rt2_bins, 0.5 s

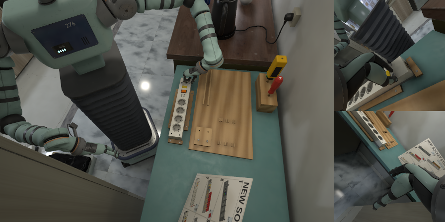R 439 -50 109, 0 0 -100, 47 88 0, 81, tips 13 -10 103, 18 89 104, 3 90 105. L 217 439 62, -2 -4 -100, 40 91 -5, 7, tips 12 -25 104, 13 -52 105, 5 -37 61. Base. Camera 769 163 819, -50 12 -86, 38 92 -9

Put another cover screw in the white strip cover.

0 128 128 128 128 128 128 0 128 128 128 128 128 128 128 128 128 135 127 135 128 128 138 224 128 128 128 128 128 128 128 128 128 128 128 128
